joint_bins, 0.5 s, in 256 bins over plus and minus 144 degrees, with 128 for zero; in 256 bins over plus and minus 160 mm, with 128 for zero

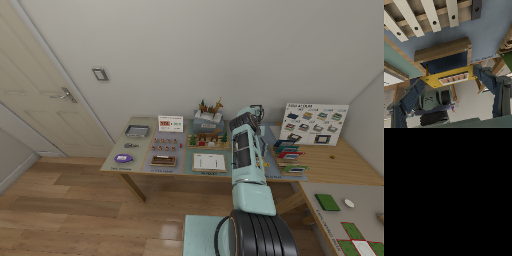R joints 5 86 -46 42 28 101 146, 477 -229 85, -67 1 -74, 0 -100 0, 119. Torso joints 441. Base. Camera 1 139 780, 71 3 -71, 5 -100 0

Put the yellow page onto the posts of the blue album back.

128 129 128 127 128 128 129 205 128 128 128 128
